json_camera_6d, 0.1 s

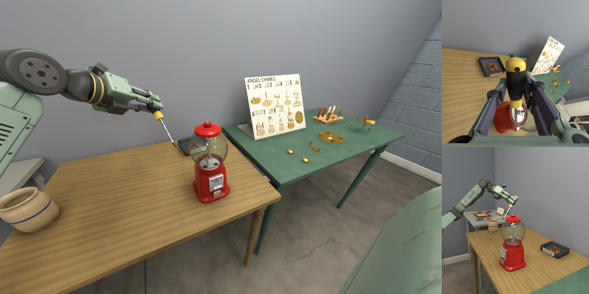R -223 -134 473, 38 -4 92, 82 -45 -36, 31. Base. Camera 520, 0 -84 -55
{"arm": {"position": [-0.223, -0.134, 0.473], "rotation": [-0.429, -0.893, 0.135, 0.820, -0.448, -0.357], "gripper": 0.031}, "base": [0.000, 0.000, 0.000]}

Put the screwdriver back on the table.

{"arm": {"position": [-0.244, -0.111, 0.488], "rotation": [-0.528, -0.827, 0.193, 0.793, -0.562, -0.235], "gripper": 0.019}, "base": [0.000, 0.000, 0.000]}
